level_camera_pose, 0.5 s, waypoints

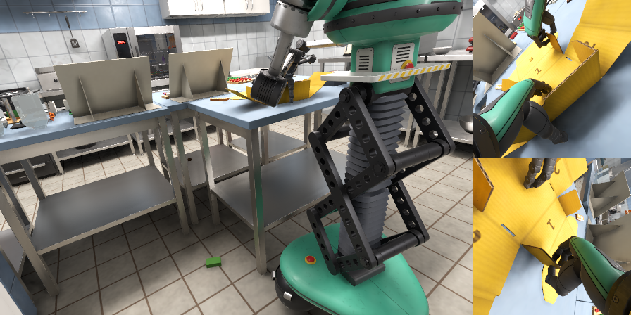R 248 217 1436, -2 90 44, -93 15 -34, 0, tips 17 36 107, 19 54 109, 6 44 74, -10 40 66, -21 40 60. L 216 240 1193, 1 100 0, 24 0 -97, 96, tips 15 8 123, 21 -106 124, 4 -106 125, -12 -107 121, -28 -105 102. Base. Camera 1117, -4 40 91, 100 9 0
R562554609498590544407515466000t500500500i500500500m500500500r500500500l500500500 L554560548501600500524500403096t500500500i500500500m500500500r500500500l500500500 B500500500

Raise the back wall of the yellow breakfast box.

R562553609496586551407515468000t502511493i503487491m500500495r500500495l501501496 L554562547502600495524495403084i499500500m500514502r500499501l500501500
